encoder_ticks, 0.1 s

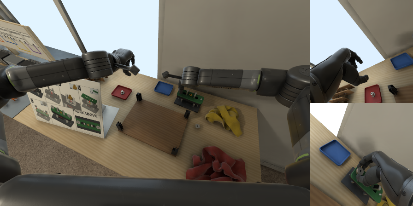R joints 83 33 -104 100 42 -71 93, 526 -129 99, 0 1 -100, 98 -20 0, 18, tips 13 31 124, 24 63 125, 6 63 125, -9 41 57, -21 41 52. L joints 82 50 -86 122 30 -65 71, 515 130 252, 36 -6 -93, -91 21 -36, 26, tips 15 -18 125, 15 -75 126, 6 -43 74, -10 -40 66, -21 -39 60. Torso joints 345. Base. Head 2 55. Camera 69 2 625, 56 2 -83, 4 -100 0
2995,2426,865,3182,2522,1245,3103,18,13,31,124,24,63,125,6,63,125,-9,41,57,-21,41,52,2982,2612,1073,3431,2390,1306,2855,26,15,-18,125,15,-75,126,6,-43,74,-10,-40,66,-21,-39,60,345,0,0,2048,2072,2675

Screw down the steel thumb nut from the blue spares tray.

2974,2325,906,3097,2573,1018,3344,3,16,42,121,23,57,124,6,58,124,-10,42,56,-21,41,52,2984,2612,1074,3431,2392,1306,2854,26,15,-18,125,15,-75,126,6,-43,73,-10,-40,65,-21,-39,60,344,0,0,2048,2072,2674
